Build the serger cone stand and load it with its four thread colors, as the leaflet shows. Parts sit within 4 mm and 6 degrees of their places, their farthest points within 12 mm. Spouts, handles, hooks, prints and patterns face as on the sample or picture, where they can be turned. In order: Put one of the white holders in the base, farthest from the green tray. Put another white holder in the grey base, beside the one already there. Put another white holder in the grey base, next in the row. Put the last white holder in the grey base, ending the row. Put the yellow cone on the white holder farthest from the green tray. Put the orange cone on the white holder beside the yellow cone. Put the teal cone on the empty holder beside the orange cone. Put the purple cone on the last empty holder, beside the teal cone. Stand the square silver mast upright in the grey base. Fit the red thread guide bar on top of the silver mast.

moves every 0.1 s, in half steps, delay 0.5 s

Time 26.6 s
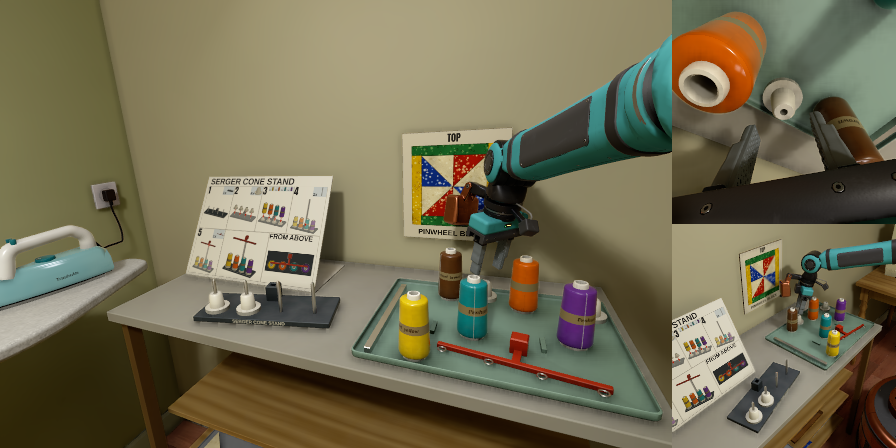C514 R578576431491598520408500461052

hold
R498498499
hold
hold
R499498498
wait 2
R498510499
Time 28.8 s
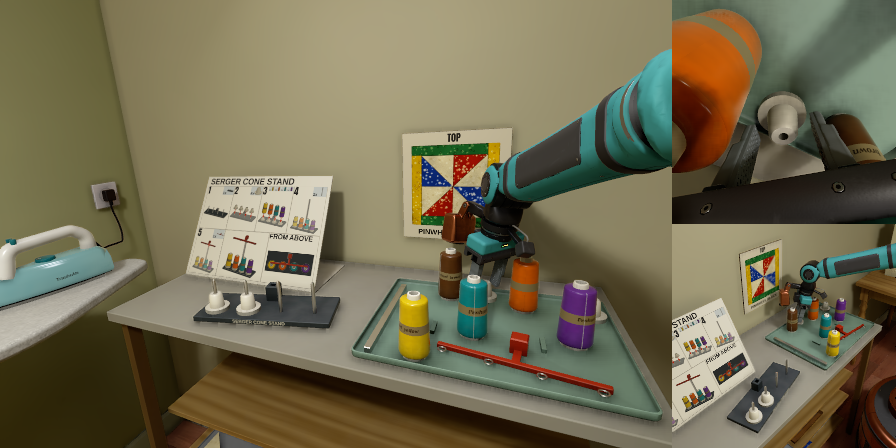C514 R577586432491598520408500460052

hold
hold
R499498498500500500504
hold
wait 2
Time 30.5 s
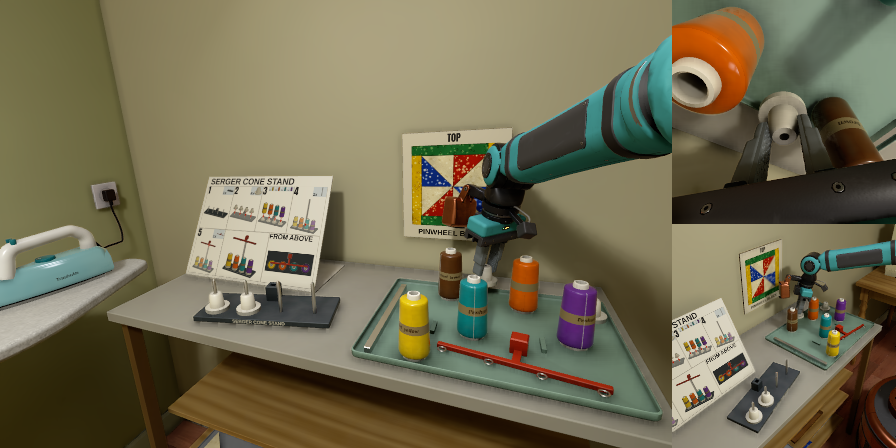C514 R577574432491597520408500460028

R360488489499502502500
R356496488
R356498488
R356498486
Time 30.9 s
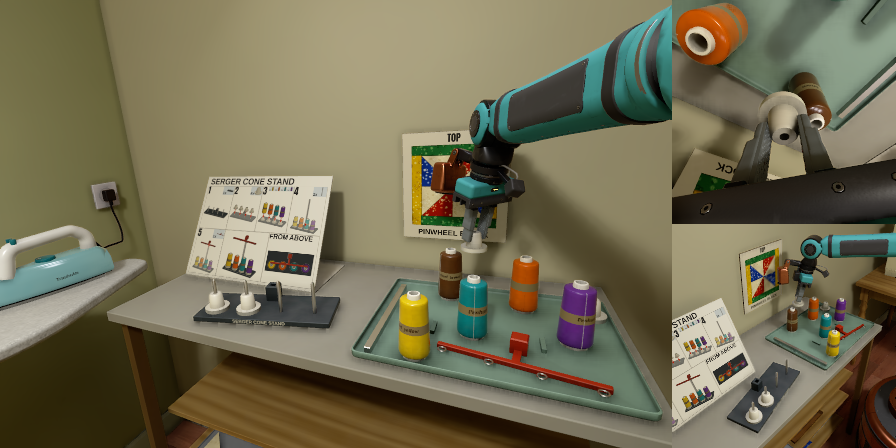C514 R568556431492598521408500461028

R356498486500502500500
R356498486
R356498488
R358498489501502502500
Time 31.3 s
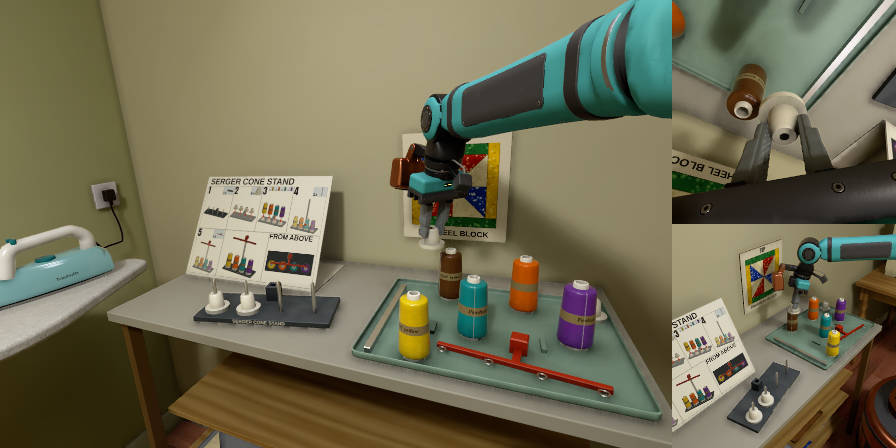C514 R545553430492598520408500462028

R358498489
R358498489501502502500
R358498489
R358498487499502502500
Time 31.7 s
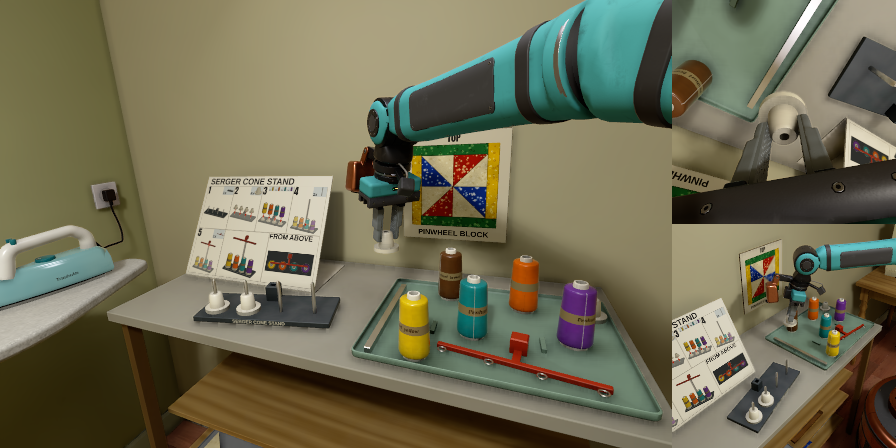C514 R521553428493598520407501463028

R363504486
R372514489
R396530491
R425544493
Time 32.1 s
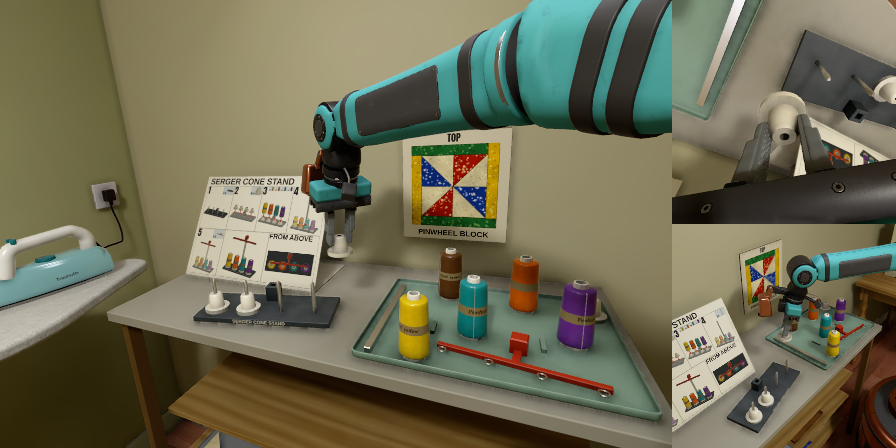C514 R497553426493597521407501464028

R458544494
R481538495
R495522496
R501510498
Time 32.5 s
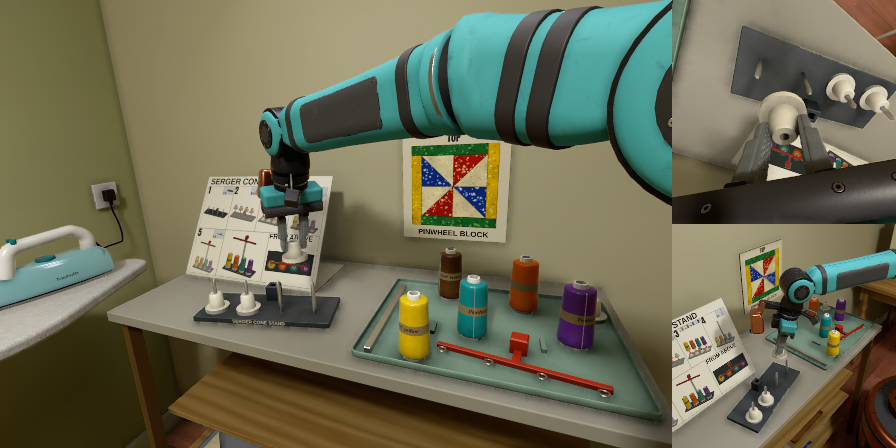C514 R474555425492598521407500464028

hold
hold
hold
hold
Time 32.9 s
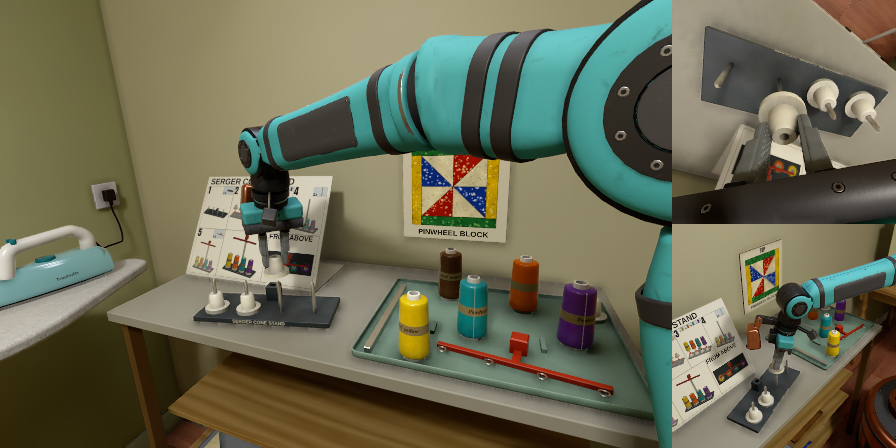C514 R467562424492597521407500464028

hold
R502496499
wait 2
R503502497
R503508497
R503514497
R502516499
R502522499
R502526499
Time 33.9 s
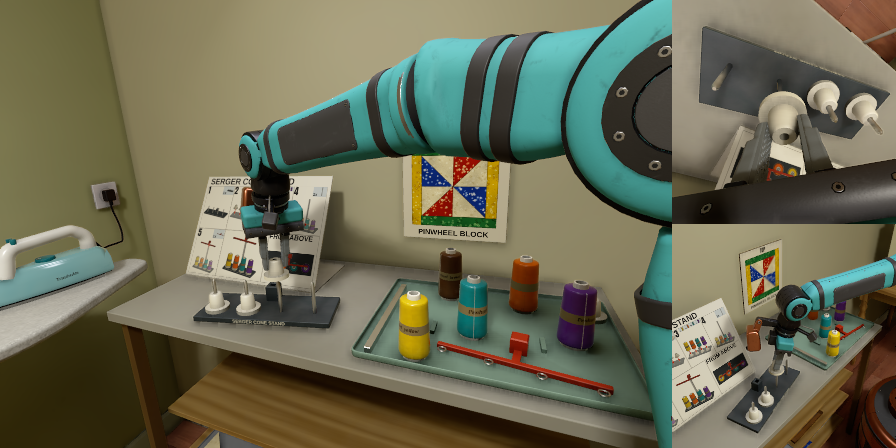C514 R467563424492597521407500464028

R503538497
R502546499
R502554499
R502554499
